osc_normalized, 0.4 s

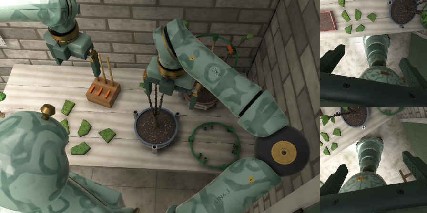R 385 -147 568, 0 0 -100, 0 -100 0, 110. L 390 133 565, 0 0 -100, 0 -100 0, 110. Base. Camera -14 -272 1218, 48 18 -86, 37 -93 0

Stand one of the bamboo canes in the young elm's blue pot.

[0.000, 0.000, 0.000, 0.000, 0.000, 0.000, -1.00, 0.000, 0.000, 0.000, 0.000, 0.000, 0.000, -1.00, 0.281, 0.010, -0.144]
